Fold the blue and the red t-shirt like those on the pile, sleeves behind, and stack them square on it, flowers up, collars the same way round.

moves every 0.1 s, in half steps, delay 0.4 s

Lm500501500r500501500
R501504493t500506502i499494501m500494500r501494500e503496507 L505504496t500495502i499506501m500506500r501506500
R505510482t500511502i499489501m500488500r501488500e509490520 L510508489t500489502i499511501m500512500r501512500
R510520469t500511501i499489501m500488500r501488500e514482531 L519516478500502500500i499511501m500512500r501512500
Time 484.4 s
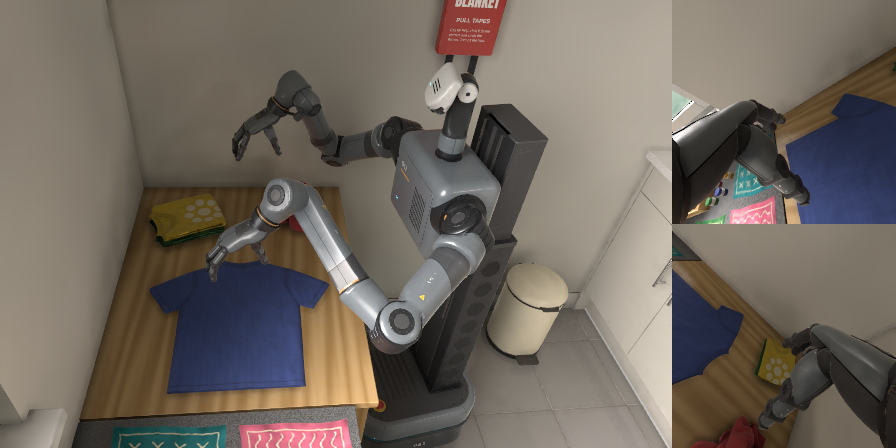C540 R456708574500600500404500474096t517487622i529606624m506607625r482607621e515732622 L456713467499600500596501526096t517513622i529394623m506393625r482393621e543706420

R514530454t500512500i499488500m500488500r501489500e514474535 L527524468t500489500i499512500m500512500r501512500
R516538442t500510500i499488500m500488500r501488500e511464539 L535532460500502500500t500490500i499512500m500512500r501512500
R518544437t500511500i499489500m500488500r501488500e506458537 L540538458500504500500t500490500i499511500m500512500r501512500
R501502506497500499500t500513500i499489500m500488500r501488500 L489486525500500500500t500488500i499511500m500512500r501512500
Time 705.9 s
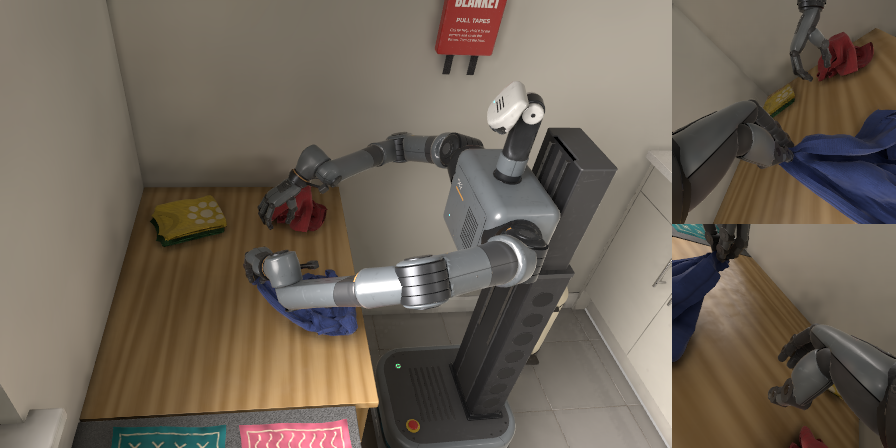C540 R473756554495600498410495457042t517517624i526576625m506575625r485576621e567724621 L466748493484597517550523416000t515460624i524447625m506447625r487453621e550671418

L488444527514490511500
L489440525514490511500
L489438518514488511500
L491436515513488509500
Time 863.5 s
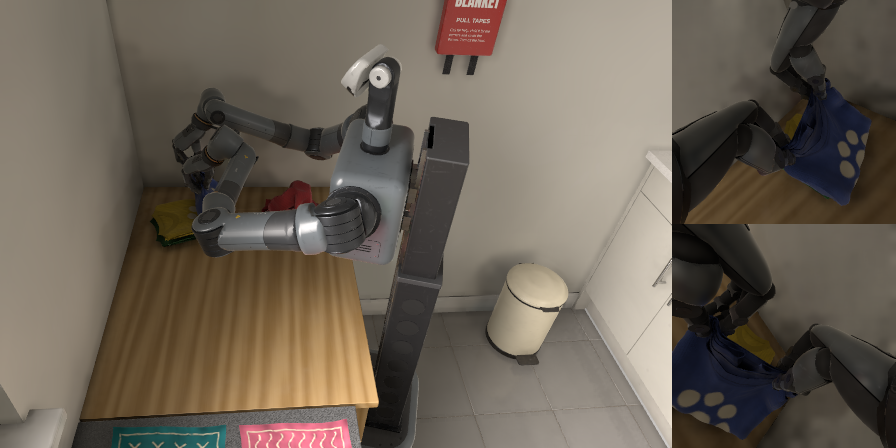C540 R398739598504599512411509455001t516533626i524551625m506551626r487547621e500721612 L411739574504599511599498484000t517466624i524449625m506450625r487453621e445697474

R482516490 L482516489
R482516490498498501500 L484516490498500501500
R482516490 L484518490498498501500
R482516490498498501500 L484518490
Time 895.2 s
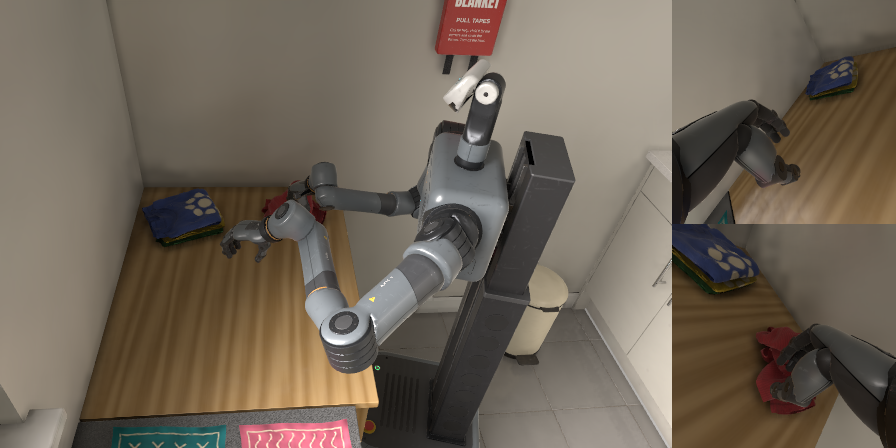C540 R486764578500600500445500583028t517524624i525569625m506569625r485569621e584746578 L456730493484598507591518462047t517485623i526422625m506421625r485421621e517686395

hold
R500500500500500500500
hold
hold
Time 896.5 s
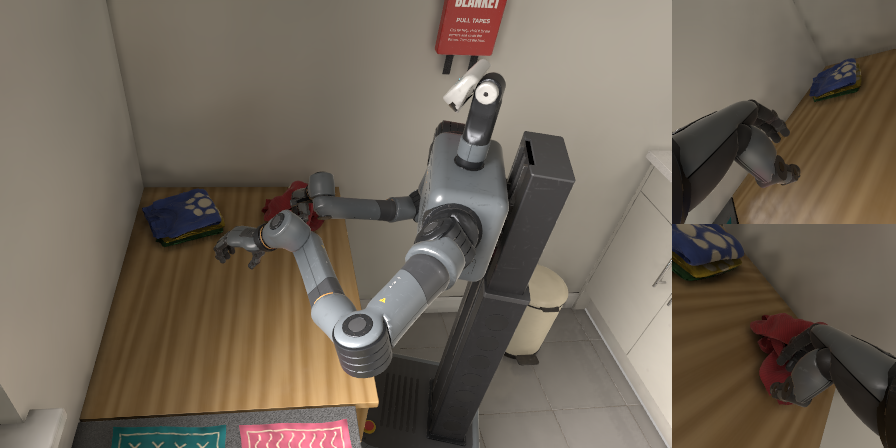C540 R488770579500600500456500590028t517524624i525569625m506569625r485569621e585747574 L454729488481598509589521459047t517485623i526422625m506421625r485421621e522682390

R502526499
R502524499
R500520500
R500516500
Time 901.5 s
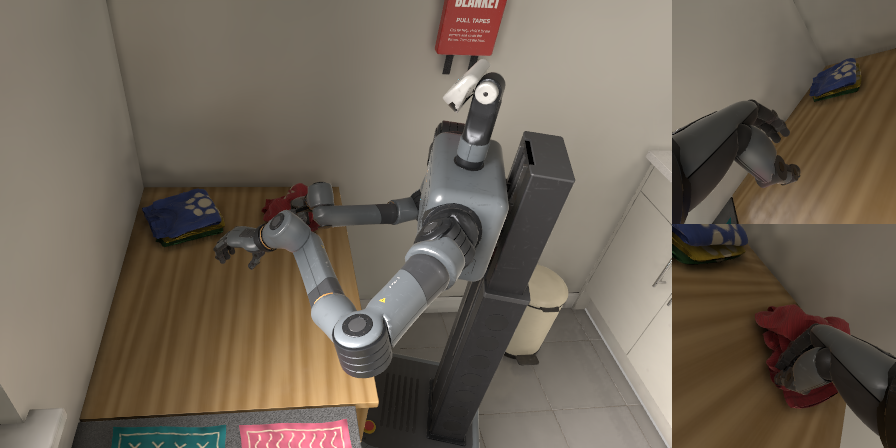C540 R487778580499600501455498589000t516541624i524556624m506556625r487550621e587747575 L454729488481598509589521459047t517485623i526422625m506421625r485421621e523682390

R494448496510490507500
R496448495511490506500
R496454495509490505500
R494462496507492506500
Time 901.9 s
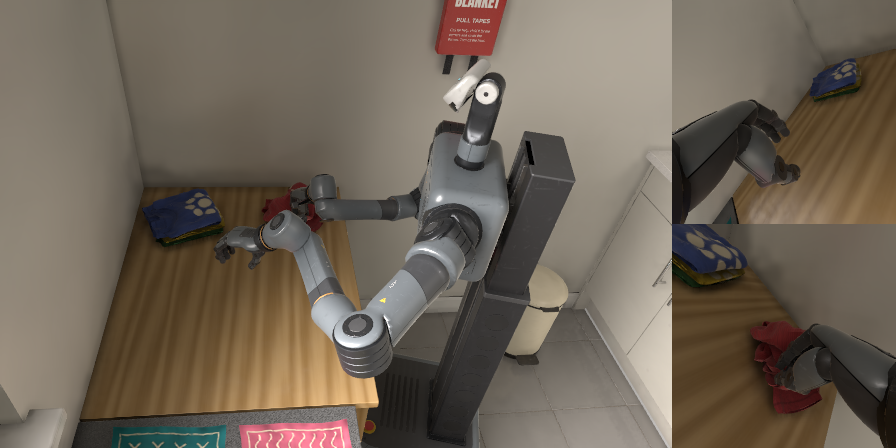C540 R486768579496600506451492587000t516541624i524556624m506556625r487550621e585746577 L454729488481598509589521459047t517485623i526422625m506421625r485421621e523681390

R495470498506494504500
R497480499505496502500
R497490499
hold
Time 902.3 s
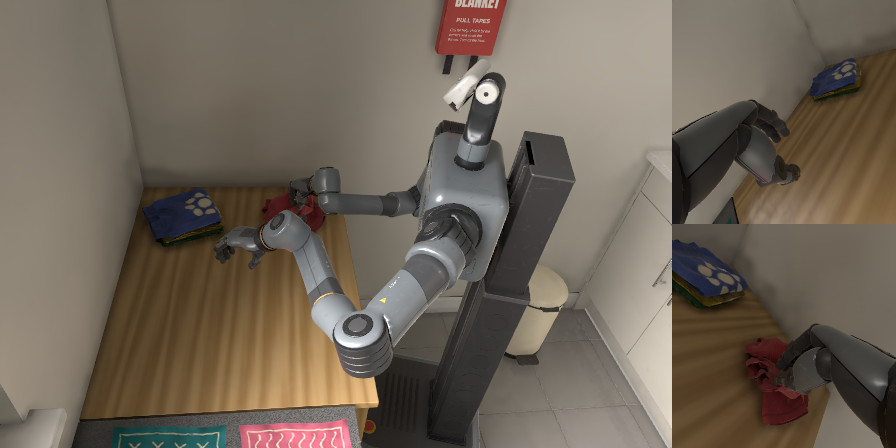C540 R485757578491599513445484582000t516541624i524556624m506556625r487550621e584746579 L454729488481598509589521459047t517485623i526422625m506421625r485421621e523681390

R500500500
hold
hold
hold
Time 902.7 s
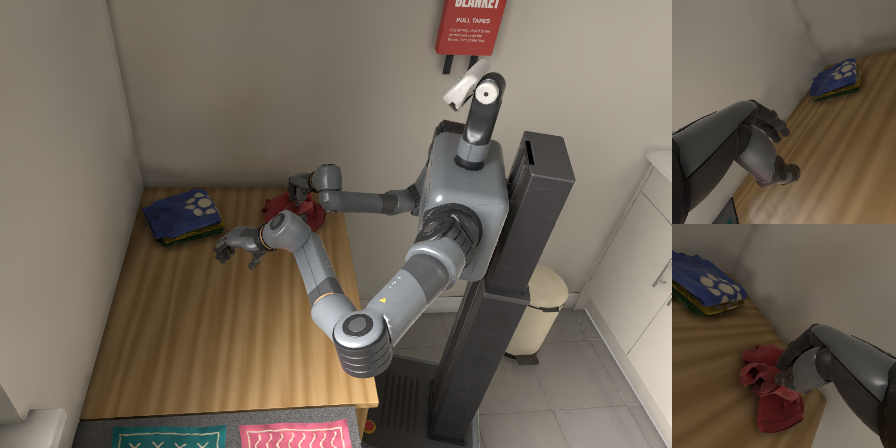C540 R484753578489598516444481580000t516541624i524556624m506556625r487550621e582745580 L454729488481598509589521459047t517485623i526422625m506421625r485421621e523681390

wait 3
R497492499501496502500
R495482498503492503500
R492470497507490506500
R489462496508488507500e494492520
R485452496509484509500e492490526
R485448496509482511500
R484444494509480511500
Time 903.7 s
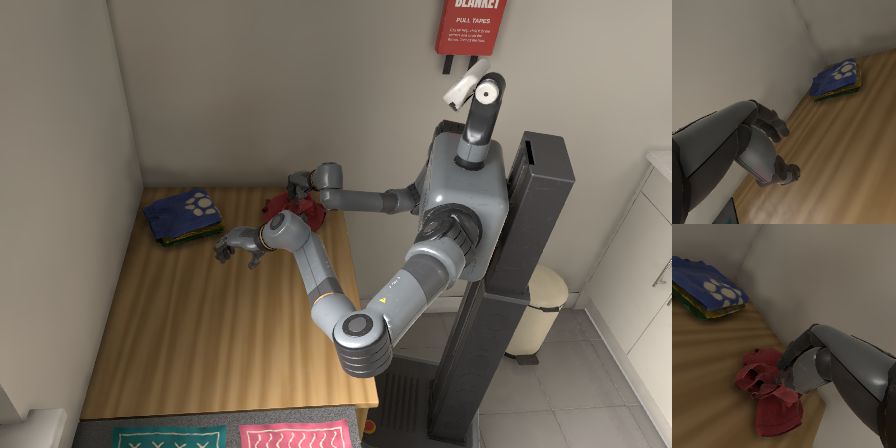C540 R483750578487598517441478578000t516541624i524556624m506556625r487550621e582745581 L454729488481598509589521459047t517485623i526422625m506421625r485421621e522681390

R484442494511480510500
R482440495512482512500
R482440495510482513500
R481440493509480511500e485484524
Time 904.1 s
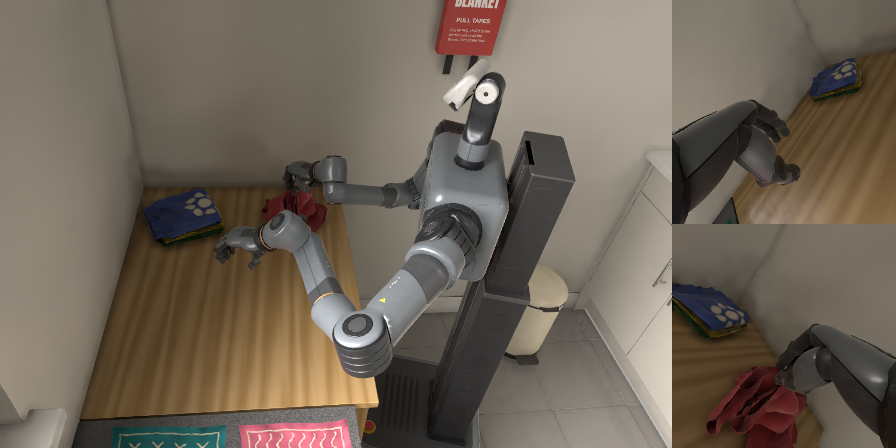C540 R480740577477595522434469568000t516541624i524556624m506556625r487550621e580743585 L454729488481598509589521459047t517485623i526422625m506421625r485421621e523681390

R481438493509480511500e481482526
R482438495508482512500
R482436495508484512500
R481434491506486513500
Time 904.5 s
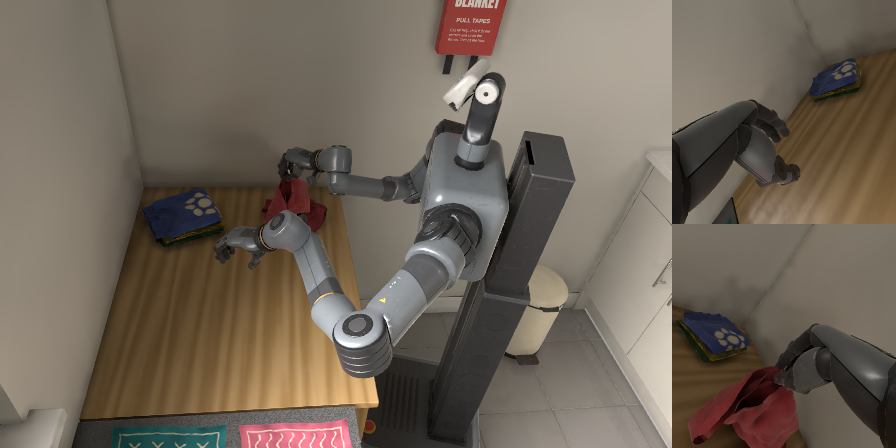C540 R476727576466591525428458555000t516541624i524556624m506556625r487550621e578741589 L454729488481598509589521459047t517485623i526422625m506421625r485421621e523681390

R480434489506486513500
R480432489506484513500
R480432489506484513500e469480514
R481432491503484512500e467478515
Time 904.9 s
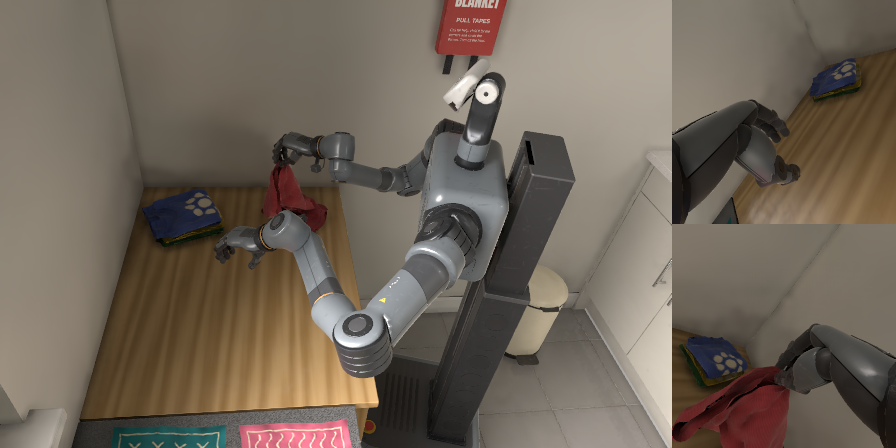C540 R472713574455586525426448543000t516541624i524557624m506556625r487550621e573737593 L454729488481598509589521459047t517485623i526422625m506421625r485421621e523681390

R482430490505484511500e468478512
R484430490506484513500e469478510
R484430490506486513500e471478509
R487430491503488512500e466476507
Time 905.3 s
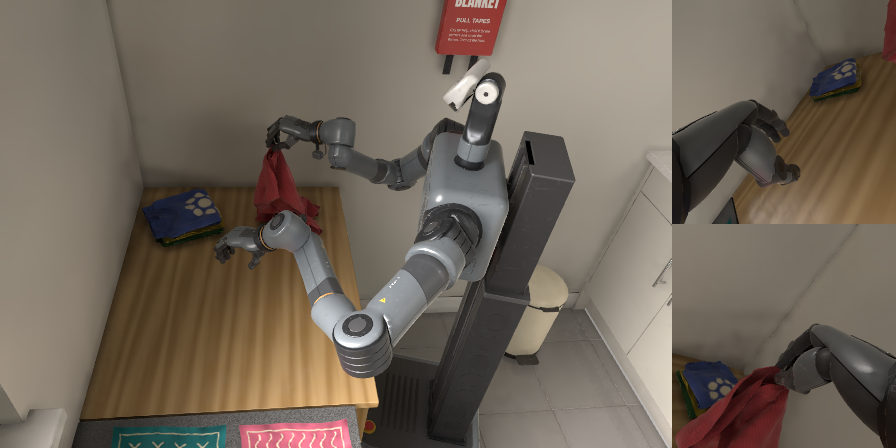C540 R467698572445580523427440532000t516541624i524557624m506556625r487550621e566734596 L454729488481598509589521459047t517485623i526422625m506421625r485421621e522681390

R490432492502488510500
R490432492501490508500
R491430491501490506500
R491428491501490506500
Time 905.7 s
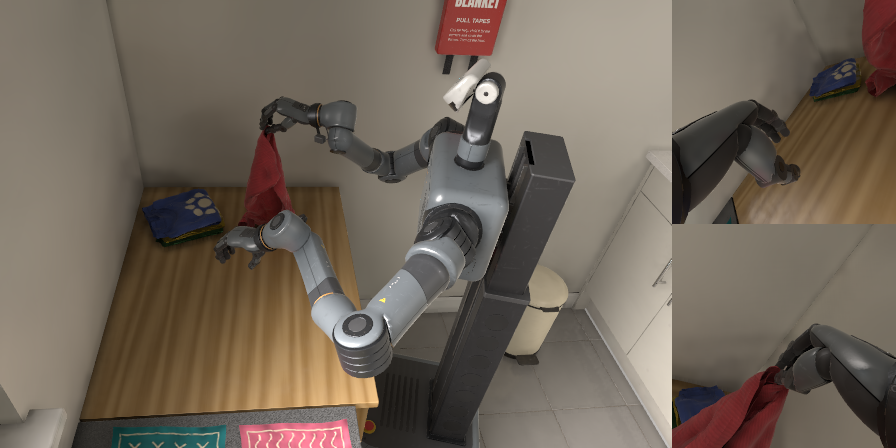C540 R463682570436574519429433521000t517541624i524557624m506557625r487550621e559729598 L454729488481598509589521459047t517485623i526422625m506421625r485421621e523681390

R491430491501492508500
R494428492501492508500
R496430491501492508500
R497436493501492506500m500488494
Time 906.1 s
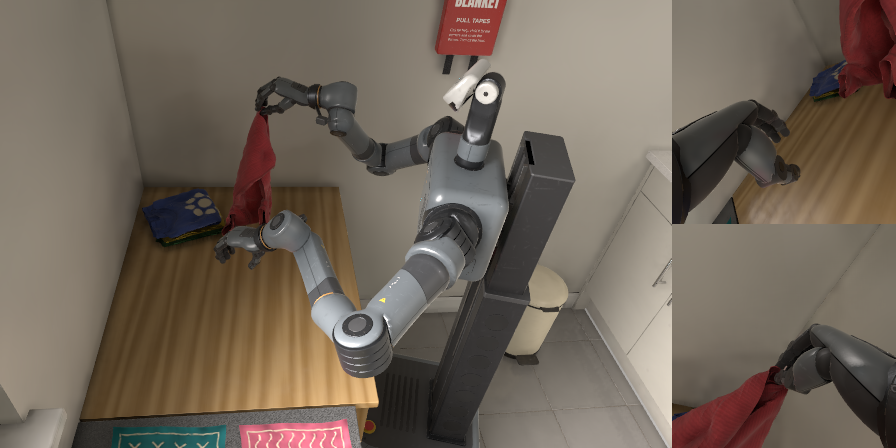C540 R460667568430570515431429515000t517541624i524557624m506557625r487550621e550723598 L454729488481598509589521459047t517485623i526422625m506421625r485421621e522681390

R497446493502494505500
R498458495502496504500
R500470496500496504500
hold
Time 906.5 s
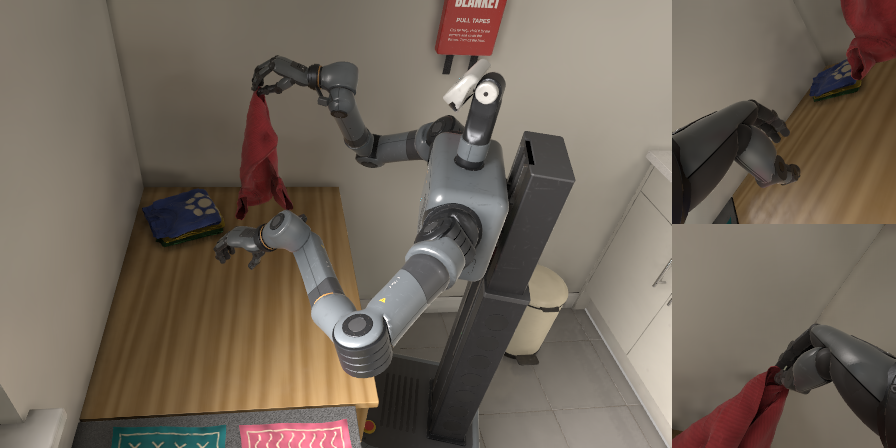C540 R459652565426566511435425510000t517541624i524557624m506557625r487550621e541715598 L454729488481598509589521459047t517485623i526422625m506421625r485421621e522681390

R501496502
hold
hold
hold
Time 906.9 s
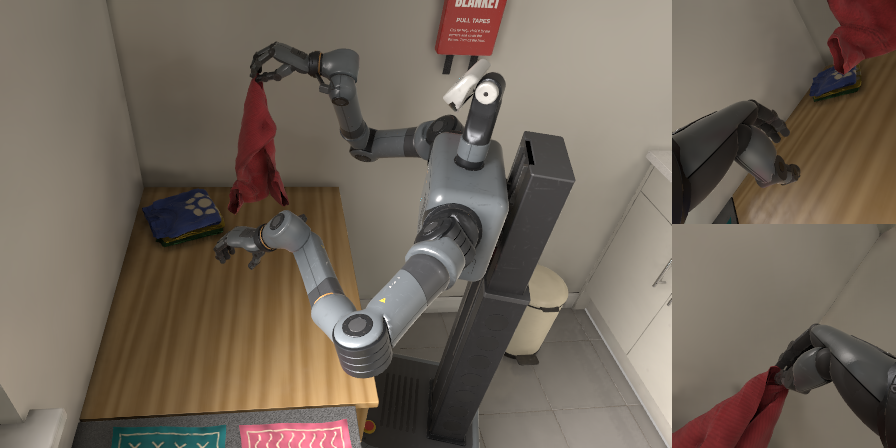C540 R458643564424564509436423508000t517541624i524557624m506557625r487550621e536709597 L454729488481598509589521459047t517485623i526422625m506421625r485421621e523681390

hold
hold
hold
hold
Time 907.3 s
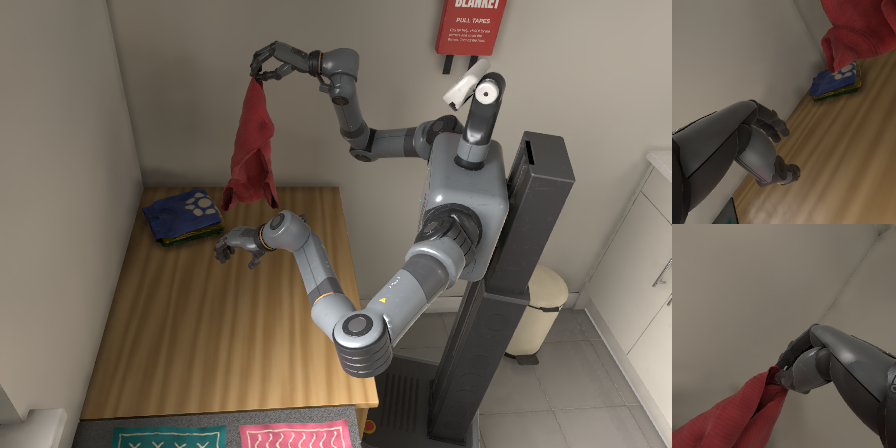C540 R458643564424564509437423508000t517541624i524557624m506556625r487550621e536709597 L454729488481598509589521459047t517485623i526422625m506421625r485421621e523681390

hold
hold
hold
hold
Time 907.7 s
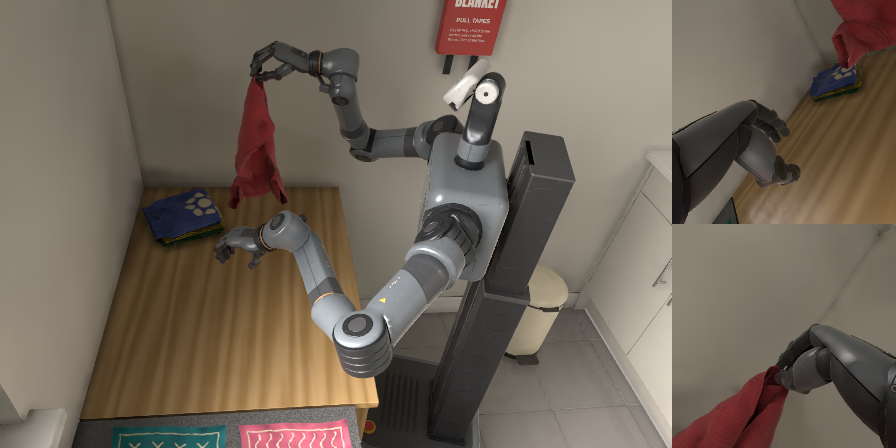C540 R458643564424564509437423508000t517541624i524557624m506557625r487550621e536709597 L454729488481598509589521459047t517485623i526422625m506421625r485421621e523681390

hold
hold
hold
hold
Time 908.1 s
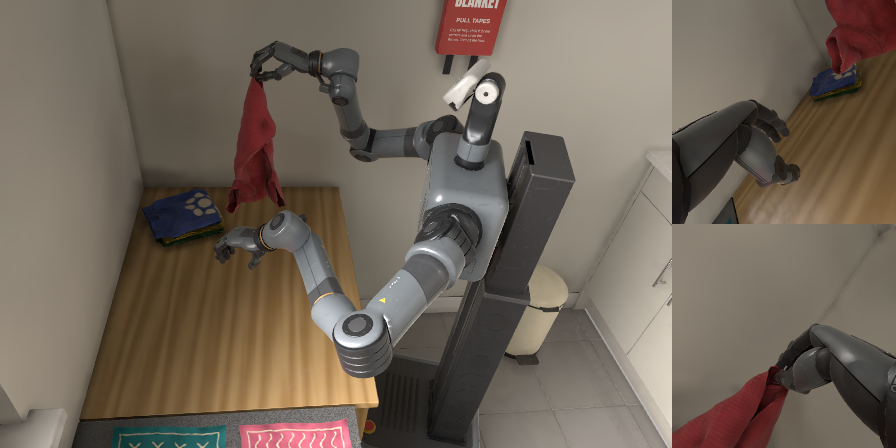C540 R458643564424564509437423508000t517541624i524557624m506556625r487550621e536709597 L454729488481598509589521459047t517485623i526422625m506421625r485421621e523681390

hold
hold
hold
hold
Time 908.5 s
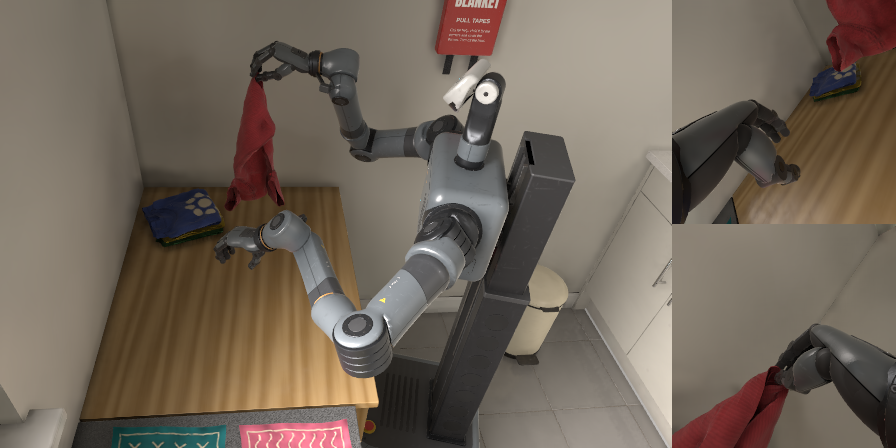C540 R458643564424564509437423508000t517541624i524557624m506556625r487550621e536709597 L454729488481598509589521459047t517485623i526422625m506421625r485421621e523681390

hold
hold
hold
hold
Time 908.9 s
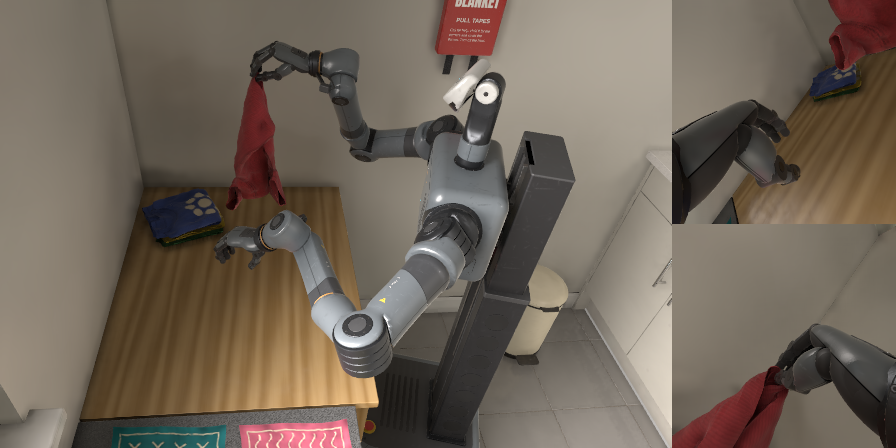C540 R458643564424564509437423508000t517541624i524557624m506557625r487550621e536709597 L454729488481598509589521459047t517485623i526422625m506421625r485421621e523681390

hold
hold
hold
hold
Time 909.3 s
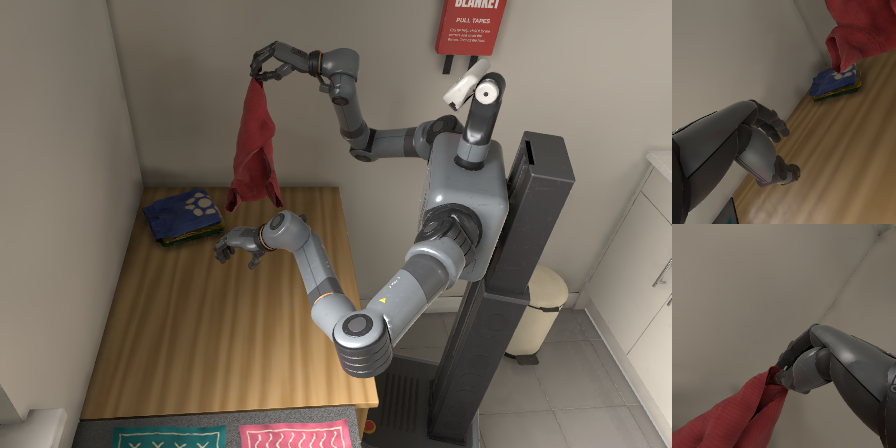C540 R458643564424564509437423508000t517541624i524557624m506556625r487550621e536709597 L454729488481598509589521459047t517485623i526422625m506421625r485421621e523681390

hold
hold
hold
hold
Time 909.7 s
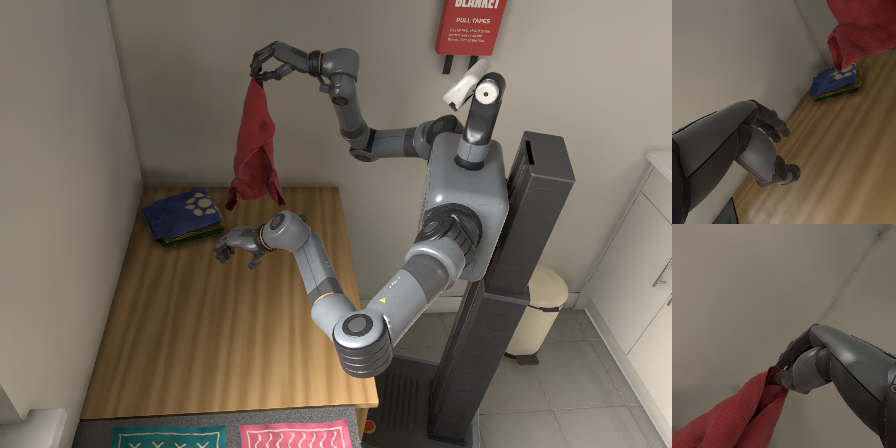C540 R458643564424564509437423508000t517541624i524557624m506557625r487550621e536709597 L454729488481598509589521459047t517485623i526422625m506421625r485421621e523681390

hold
hold
hold
hold
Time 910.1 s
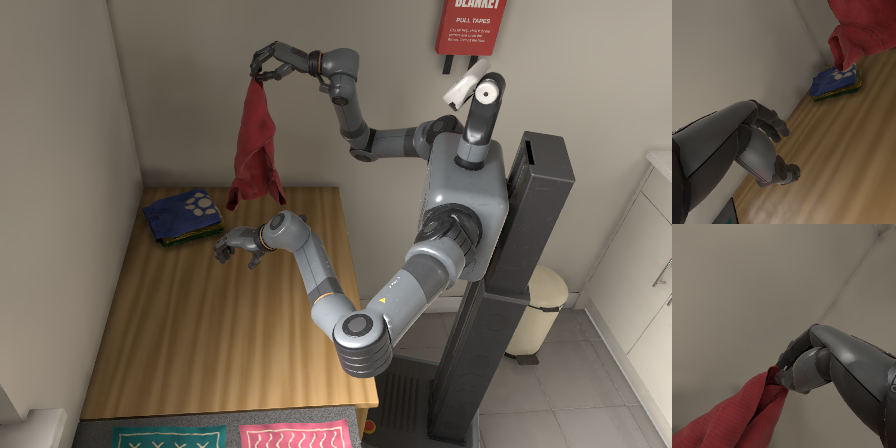C540 R458643564424564509437423508000t517541624i524557624m506556625r487550621e536709597 L454729488481598509589521459047t517485623i526422625m506421625r485421621e523681390

hold
B498500503
B490500515
B479499534
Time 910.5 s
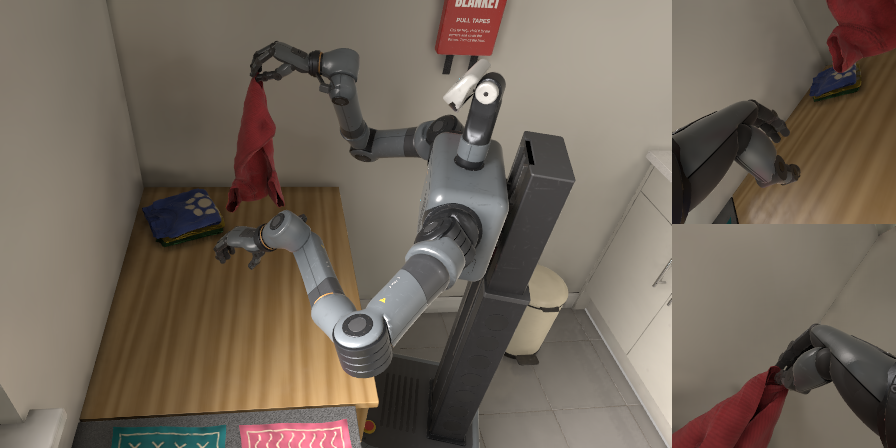C540 R458643564424564509437423508000t517541624i524557624m506556625r487550621e536709597 L454729488481598509589521459047t517485623i526422625m506421625r485421621e523681390

R507494492 L506496495 B468498552
R512492488 B461498562
R509494491502500499500 L508496494 B458497565
B459498563
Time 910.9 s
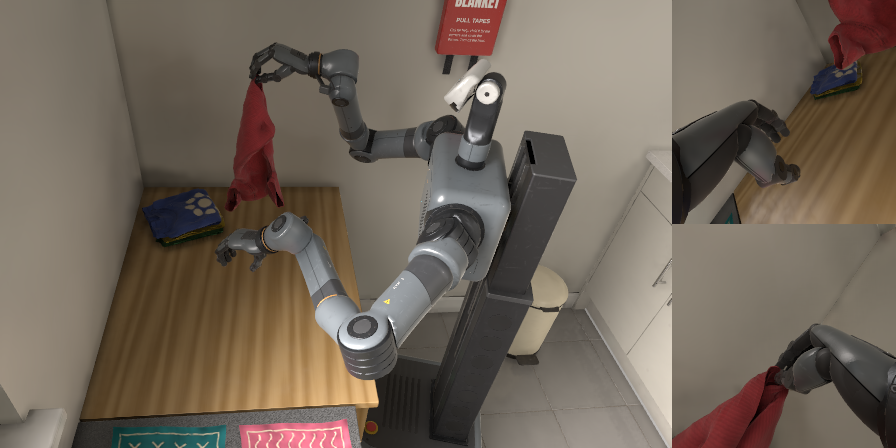C540 R458644561424564507436423506000t517541624i524557624m506556625r487550621e537709596 L456730484481598508590520461047t517485623i526422625m506421625r485421621e525681389

B464498555
B472499541
B483499526
R495502502 L495502502
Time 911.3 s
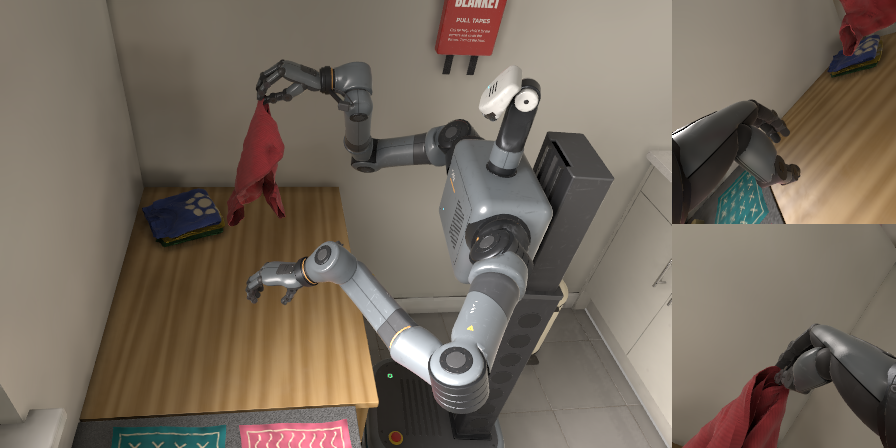C540 R468643531424564493436423494000t517541624i524557624m506556625r487550621e536709582 L479729455479598505595521479047t517485623i526422625m506421625r485421621e562681376

R494504505
hold
hold
hold
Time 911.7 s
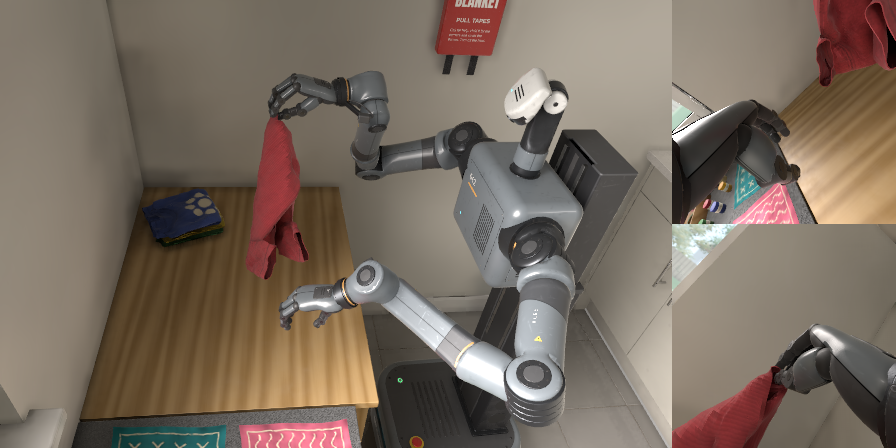C540 R476643515425564484437423487000t517541624i524557624m506556625r487550621e537709572 L496729441479598503597522490047t517485623i526422625m506421625r485421621e591681371

R505496498
L500500500
hold
hold
